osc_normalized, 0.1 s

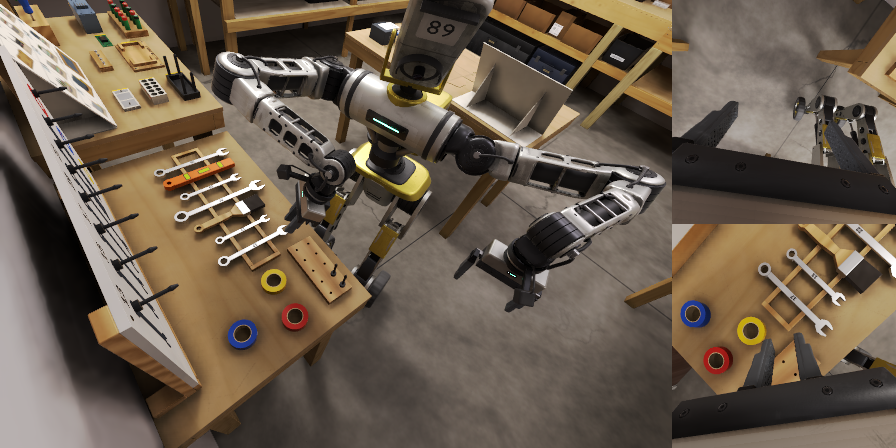R 397 -60 159, 28 -32 -90, -74 -67 0, 26. L 286 392 211, 0 0 -100, 0 -100 0, 110. Base. Camera 752 215 760, -56 -25 -79, -57 81 16

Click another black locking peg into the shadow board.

[-0.040, 0.175, -0.063, 0.106, 0.087, -0.068, 0.53, 0.000, 0.000, 0.000, 0.000, 0.000, 0.000, -1.00, 0.000, 0.000, 0.000]
